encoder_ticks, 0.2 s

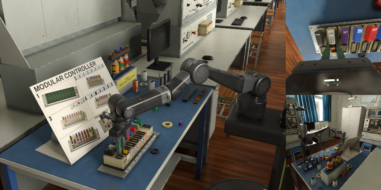R joints -57 77 22 0 81 55, 532 599 86, 1 0 -100, 3 -100 0, 21. Torso joints 488. Base. Camera -96 1613 886, 41 -81 -41, -89 -45 -1
1403,2923,2296,2046,2969,2675,21,488,0,0,2048

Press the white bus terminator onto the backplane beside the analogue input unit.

1403,2923,2296,2045,2970,2675,28,488,0,0,2048
